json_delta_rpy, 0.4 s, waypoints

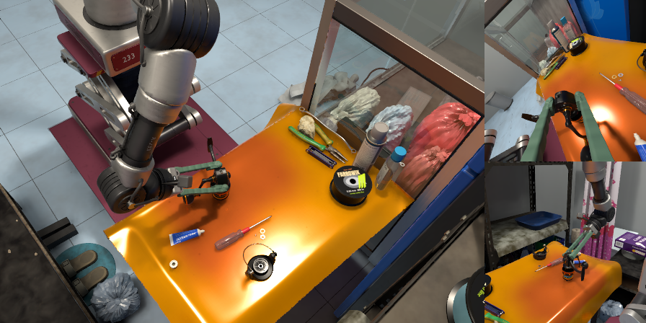R 484 -31 111, 9 84 -53, 84 -35 -41, 41. Camera 898 -342 909, -42 40 -82, 64 77 4

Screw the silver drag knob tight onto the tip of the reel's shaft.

{"arm": {"position": {"x": -3.6, "y": -1.9, "z": -0.9}, "rotation": {"roll": 0.2, "pitch": 0.4, "yaw": -17.3}, "grip": 0.33}}
